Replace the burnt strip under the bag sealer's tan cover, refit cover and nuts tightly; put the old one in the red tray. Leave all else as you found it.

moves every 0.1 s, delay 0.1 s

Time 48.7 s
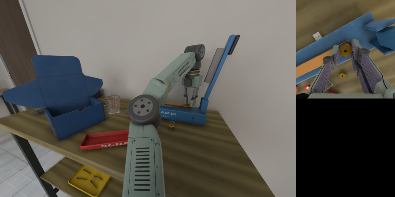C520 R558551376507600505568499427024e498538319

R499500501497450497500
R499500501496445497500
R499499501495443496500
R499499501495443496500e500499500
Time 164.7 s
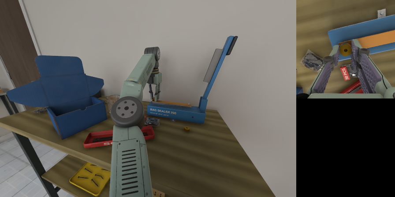C520 R511551396507599508572500430024e486538318

R501500502505558506500
R502500502505558506500
R502500502506559505500
R502500502505560505500
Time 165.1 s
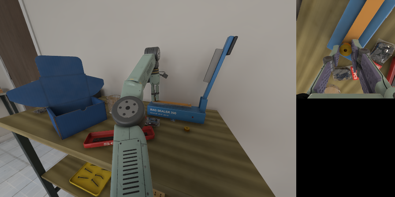C520 R510551396506600508498508400024e487539318

R502500501505559505500
R502500501505558505500e495498496
R502500501505558504500
R502501500505558504500
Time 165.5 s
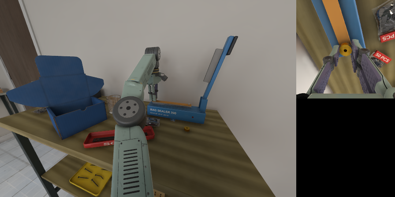C520 R510551396506600508431510428024e487539318

R502501500505558504500
R502501500504555504510
R502501500502539503500
R501501500501520502500
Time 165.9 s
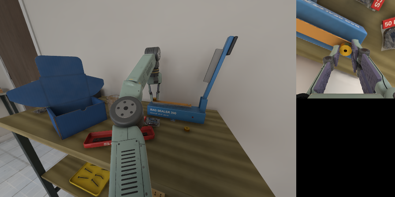C520 R511551396506599509400506501024e485539318

R500500500501508501500
hold
hold
hold
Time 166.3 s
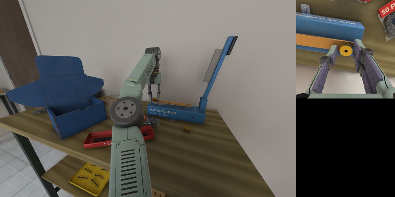C520 R511551396506599509402504520034e485539318

hold
hold
R500500500498477498500
R500500500497454496500
R500500500496442495500
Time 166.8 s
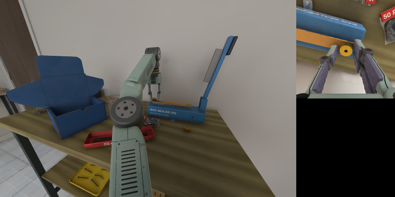C520 R511551396506599509401507489034e485539318

R499500501497442495500
R500500501497442494500
R500500500496441494500
R500500500496443495500
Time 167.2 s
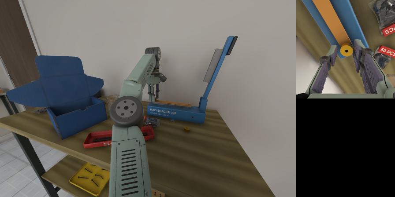C520 R511551397506599509433511427034e485538318

R500500500496441495500
R500500500497443495500
R499500500497442494500
R499500500496441494500
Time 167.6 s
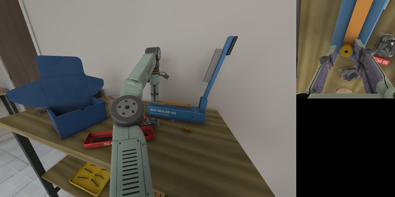C520 R511551397506599509519508402034e485538317

R499500500496441494500
R500500500496443495500
R500500499497443495500
R501500499497443495500
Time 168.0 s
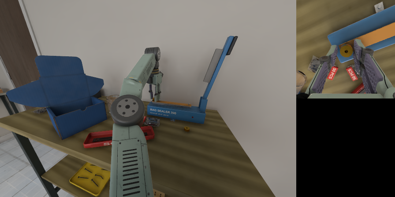C520 R511551396506599509585500447034e485537317

R500500499496441495500
R499500500496443495500
R500500500496441494500e500502501
R500500500497441494500
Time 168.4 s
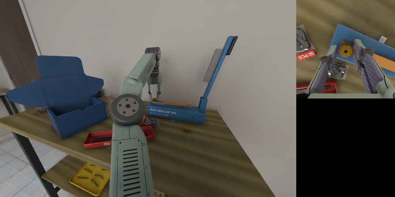C520 R511551396506599509596492527034e485536316

R500500500496442495500
R500500500496442495500
R501500499496442495500
R500500500497441494500e497502502
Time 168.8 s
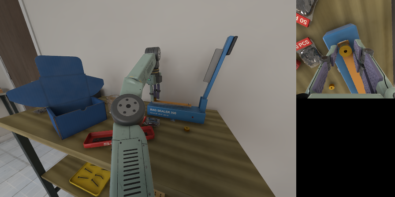C520 R511551396506599509543490589034e485536316

R500500500497443495500
R500500500496442494500
R501500500496443495500
R501500500496442495500
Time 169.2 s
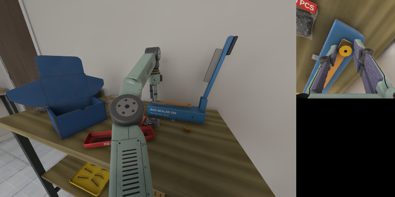C520 R511551396506599509464494593034e485536316

R500500500497445495482e499501502
R500500500498462496500
hold
R500500500501515501500
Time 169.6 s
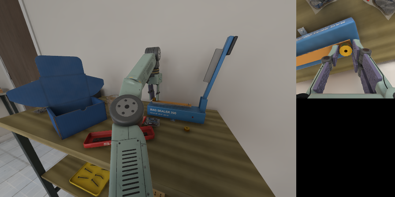C520 R511551396506599509420499560025e485537317

R500500500502542504500
R500500500503555505500
R500500500504558506500
R500500500505558505500
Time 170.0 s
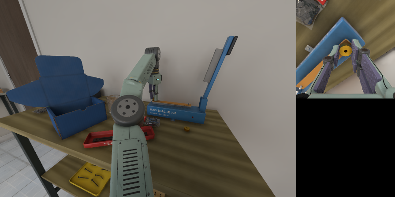C520 R511551396507599508475494597024e486538317

R500500500505559506500
R500500500505558506500
R500500501505557505500
R500500501505558505500
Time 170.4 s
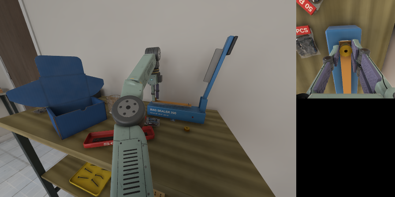C520 R511551396506600507555491583024e487538318

R500500501505558505500
R500500501506559505500
R500500501505558504500
R500500502504558504500
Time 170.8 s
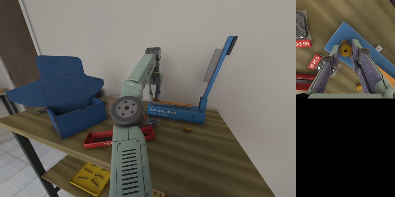C520 R511551396505599509599493515024e485539318

R500500502504558504500
R500500502504557505500
R500500502505558505500
R501500502505558506500e499498498
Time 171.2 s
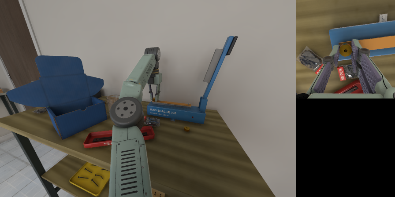C520 R511551396506599508584499446024e485539318

R501500502505558506500
R501500502505557506500
R501500502505557506500
R501500502505557506500
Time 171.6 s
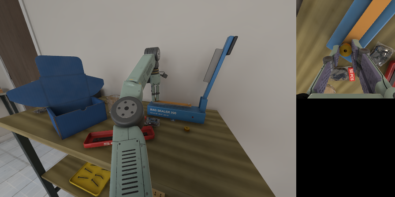C520 R511551396507599508507507401024e486539318

R501500502506558505500
R501500501506559505500e493498498
R501500501506558505500
R501500501505557505500
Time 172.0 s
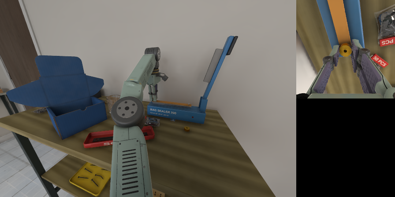C520 R511551396506599508432510427024e486539318

R501500501505558505500
R501500501504558505500
R501500501504556504510e498498498
R501500501503539503500
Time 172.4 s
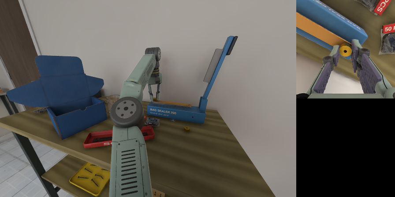C520 R511551396506599509400506501025e485539318

R501500500502520502500
R501500500501508501500
hold
hold
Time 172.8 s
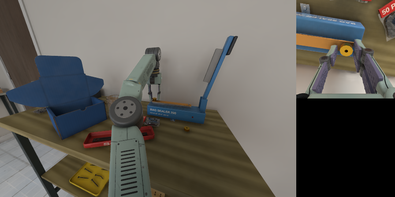C520 R511551396506599509402504520035e485539318

hold
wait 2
R500500500498477498500
R500500500497454495500
R500500500496443494500
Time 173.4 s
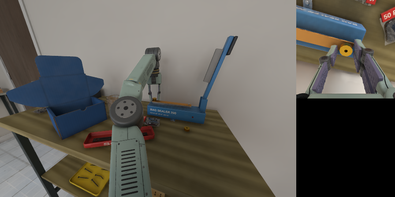C520 R511551396506599509401507489035e485538318

R499500500496442494500
R500500500496442495500
R500500500497442495500
R500500500497443495500
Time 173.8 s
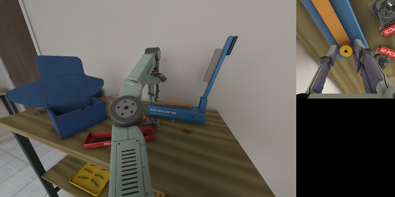C520 R511551396506599509441511420035e485538317

R499500500497442494500
R499500500496443494500
R499500500496442494500
R500500500496443495500
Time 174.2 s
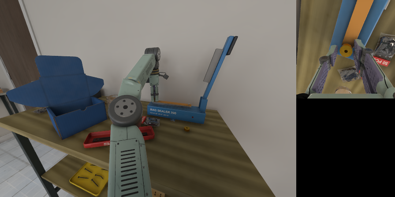C520 R511551396507599509510509401035e484537317

R500500500496442495500
R500500500497441495500
R500500500497443495500
R499500500497443494500e499501501
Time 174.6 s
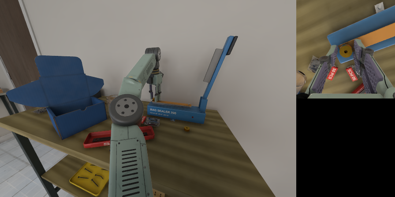C520 R511551396505599510586500448035e484536316

R500500500496442494500
R500500500496441494500
R500500499496442495500
R500500499497443495500e497501501
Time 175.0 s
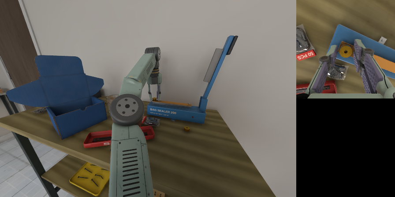C520 R511551396506599509596492528035e485536316

R500500500497443495500
R500500500496442494500
R500500500496442494500
R500500499496442495500
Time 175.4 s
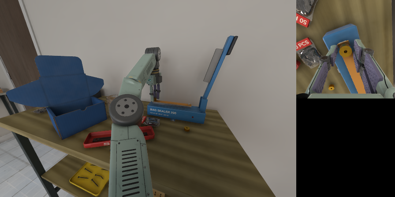C520 R511551396506599509553489584035e485537316

R501500500496442495500e500502500
R501500500497443495500
R500500500497442494500
R499500500496441494500e500501500
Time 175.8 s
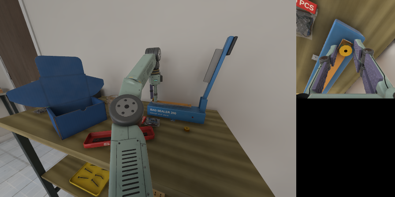C520 R511551396506599509464493593035e484536316

R500500500496445495482
R501501500497461496500
hold
R500499500501515501500
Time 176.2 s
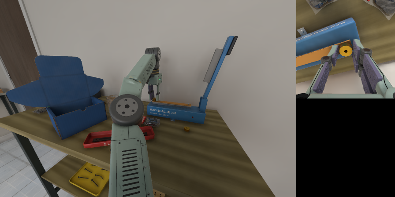C520 R511551396506599509420500560026e484537316

R500499500503542504500
R500499500504556506500
R500500500504557506500
R500500500504557505500
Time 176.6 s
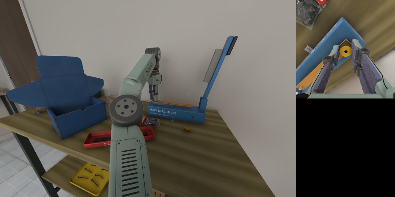C520 R511551396506599508466494594024e485537317

R500500501505559505500
R500500501505559506500
R500500501505559506500
R500500501505559505500
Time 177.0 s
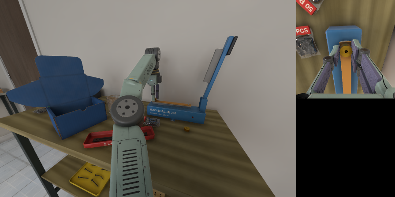C520 R510551396505600508555491583024e486538317

R500500501505559505500
R500500501505557504500
R500500501505557504500
R500500501504557505500
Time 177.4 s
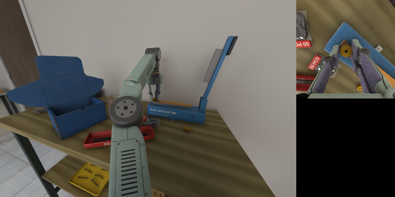C520 R510551396506599509596492525024e485538318

R500500501504558505500
R501500501504559505500
R501500501504558505500
R501500501504557506500
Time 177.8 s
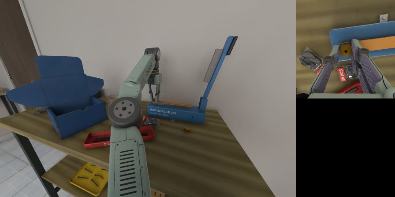C520 R511551396507599509584499445024e484539318

R500501501504557506500
R500501501505558506500
R500501501505558506500
R500501501505558506500
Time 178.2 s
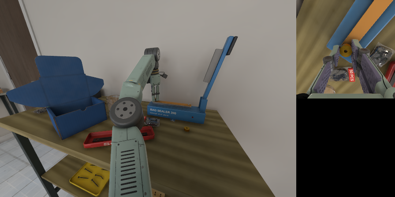C520 R511551396507599508518507402024e485540319

R500501501505559506500e497498498
R500501501505557505500
R500501501505558505500
R500500501505558505500
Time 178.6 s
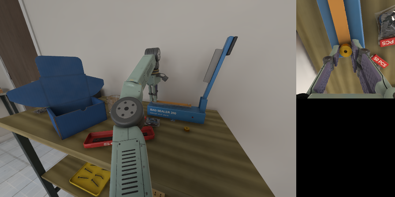C520 R511552396506599508432510428024e486539319

R500500501505558505500
R500500501505558505500
R500500501505556504510e496498497
R500500502504541503500
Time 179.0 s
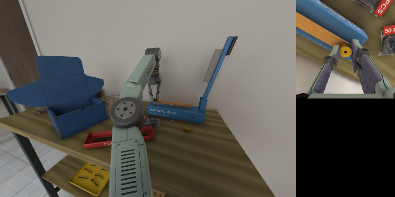C520 R511551396506599509400506499027e485539318

R501500501502523502500
R501500500
hold
hold
